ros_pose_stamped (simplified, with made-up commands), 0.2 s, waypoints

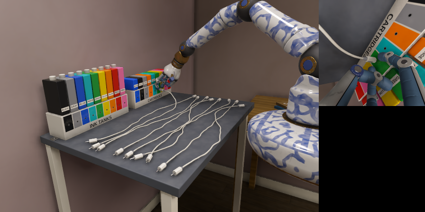R 741 -171 61, 58 4 -82, 81 5 58, 33, tips 0 29 102, 20 11 147, -20 11 147. Base. Camera 36 803 352, 57 -76 -31, -81 -59 -4
pose: {position: {x: 0.7414, y: -0.1709, z: 0.0611}, orientation: {x: 0.651, y: 0.696, z: 0.223, w: 0.206}}
gripper: {position: 0.0333}
thumb: {thumb_x: 0.0000, thumb_y: 0.0286, thumb_z: 0.1022}
index: {index_x: 0.0199, index_y: 0.0109, index_z: 0.1471}
middle: {middle_x: -0.0199, middle_y: 0.0109, middle_z: 0.1472}
base: {forward: 0.0000, left: 0.0000, turn_left: 0.000}

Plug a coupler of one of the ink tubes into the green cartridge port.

pose: {position: {x: 0.7299, y: -0.1709, z: 0.0577}, orientation: {x: 0.654, y: 0.694, z: 0.218, w: 0.207}}
gripper: {position: 0.0335}
index: {index_x: 0.0198, index_y: 0.0111, index_z: 0.1470}
middle: {middle_x: -0.0200, middle_y: 0.0111, middle_z: 0.1472}
base: {forward: 0.0000, left: -0.0001, turn_left: 0.000}
